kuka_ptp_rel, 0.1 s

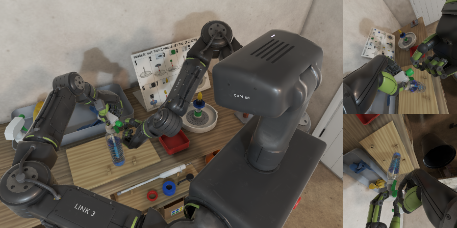R joints 117 12 -114 124 50 -70 -55, 471 18 1084, 99 12 -9, -11 16 -98, 0, tips 17 39 106, 20 51 108, 6 43 71, -10 40 63, -21 39 57. L joints 97 26 -88 77 117 -67 -39, 520 21 1088, 0 1 -100, -4 100 1, 22, tips 15 -27 124, 20 -64 125, 4 -63 125, -12 -62 122, -27 -60 108. Torso joints 453. Base. Camera -39 350 1694, 48 -55 -68, -75 -67 1

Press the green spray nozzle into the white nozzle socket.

R: PTP_REL {A1 -0.16, A2 0.08, A3 -0.12, A4 -0.76, A5 -0.01, A6 0.51, A7 -0.61}
R: GRIP(0.6)
R: SET_little({little_x -0.4, little_y 1.1, little_z -1.4})
L: GRIP(7.1)
